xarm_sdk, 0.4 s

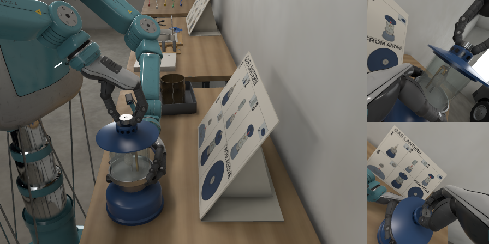R 463 -119 246, -1 0 -100, 95 31 -1, 19, tips 16 30 124, 24 64 125, 6 65 125. L 464 -117 106, -16 -95 -26, -99 17 1, 95, tips 15 10 123, 23 -104 124, 4 -94 127. Base. Camera 858 -667 608, -37 79 -49, 91 42 -2
right.set_servo_cartesian([462.7, -118.6, 246.0, -179.6, -0.3, 108.3])
right.set_gripper_position(172)
right.move_thumb(16.2, 30.1, 123.7)
right.move_index(24.3, 64.0, 124.7)
right.move_middle(6.5, 65.1, 125.2)
left.set_servo_cartesian([464.3, -116.9, 106.1, 177.8, -75.1, -97.5])
left.set_gripper_position(837)
left.move_thumb(15.1, 10.4, 122.8)
left.move_index(22.7, -103.8, 124.0)
left.move_middle(4.1, -94.4, 126.6)
base.move(0.0, 0.0, 0.0)

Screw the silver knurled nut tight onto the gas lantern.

right.set_servo_cartesian([464.4, -119.5, 246.1, -179.9, 0.0, 59.0])
right.set_gripper_position(38)
right.move_thumb(15.8, 42.4, 119.8)
right.move_index(23.1, 58.6, 123.5)
right.move_middle(5.6, 57.4, 122.5)
left.set_servo_cartesian([464.0, -116.5, 106.1, 178.7, -75.2, -98.3])
left.set_gripper_position(707)
left.move_thumb(14.6, -1.5, 124.9)
left.move_index(19.7, -79.1, 127.2)
left.move_middle(5.9, -92.3, 126.7)
base.move(0.0, -0.2, 0.0)
